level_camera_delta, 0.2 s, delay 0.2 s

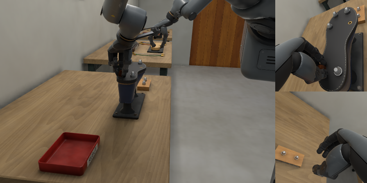R 109 199 1268, 0 100 0, -93 0 36, 29, tips 17 24 124, 26 69 125, 6 69 125, -13 40 67. L -51 240 869, 0 100 0, 52 0 -85, 10, tips 17 -34 124, 25 -59 125, 6 -62 124, -13 -41 64. Base. Camera 416, 1 34 94, 100 -2 0

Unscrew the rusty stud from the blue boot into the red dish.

R500500500500500500499t500500500i500500500m500500500r500499501 L499502501500452500490t502484494i499511496m500509497r500500495 B500500500
